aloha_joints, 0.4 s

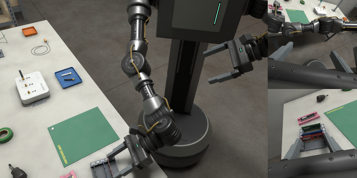R joints 62 -3 -76 39 37 -91 -111, 756 -211 36, 47 -73 -49, -84 -54 -1, 67. L joints 78 38 -53 122 -65 13 -75, 454 50 263, 0 -82 -57, -96 -16 22, 110. Torso joints 666. Camera 1099 -68 708, -72 -16 -67, -22 98 0
[1.363, 0.668, -0.920, 2.126, -1.130, 0.229, -1.306, 1.00, 1.074, -0.044, -1.325, 0.678, 0.650, -1.590, -1.946, 0.61, 0.666]

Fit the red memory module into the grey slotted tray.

[1.363, 0.668, -0.920, 2.125, -1.130, 0.230, -1.306, 1.00, 1.065, -0.052, -1.319, 0.657, 0.640, -1.572, -1.933, 0.59, 0.666]
